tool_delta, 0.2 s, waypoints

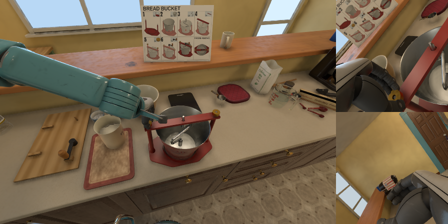R 483 59 355, 8 14 99, 100 0 -8, 40, tips 15 19 124, 21 74 125, 4 74 125. L -70 372 310, 0 100 0, -9 0 -100, 19, tips 17 -30 124, 23 -63 125, 6 -66 125. Base. Head 5 46. Camera 589, 0 72 70, 100 0 0

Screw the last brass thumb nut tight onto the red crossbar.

R501500500500500500500t500501500i500500500m500500500 L499501500499500557485t501477491i498511496m500514495
